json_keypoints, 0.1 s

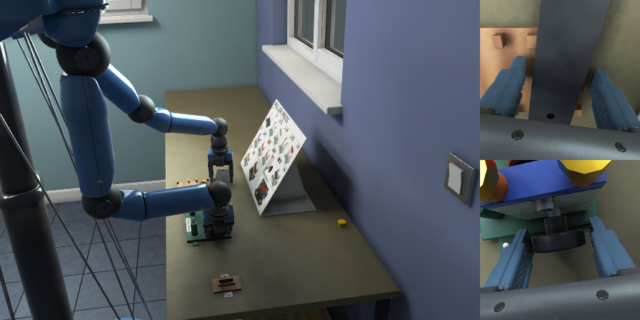R 411 -128 46, 16 47 -87, 95 -33 0, 60. L 593 230 26, 0 0 -100, 87 -49 0, 69. Base. Camera -76 -1279 868, 41 81 -42, 89 -46 -3
{"right": {"points": [391.9, -184.3, 150.0, 373.1, -115.1, 45.8, 448.9, -141.3, 45.6]}, "left": {"points": [593.2, 230.5, 146.3, 632.0, 208.3, 26.4, 554.7, 251.6, 26.2]}, "base": [0.0, 0.0, 0.000]}

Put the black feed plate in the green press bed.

{"right": {"points": [391.5, -184.1, 150.1, 372.8, -114.7, 45.9, 448.7, -141.0, 45.8]}, "left": {"points": [592.5, 230.6, 146.4, 631.5, 208.4, 26.6, 554.2, 251.7, 26.2]}, "base": [0.1, 0.2, 0.000]}
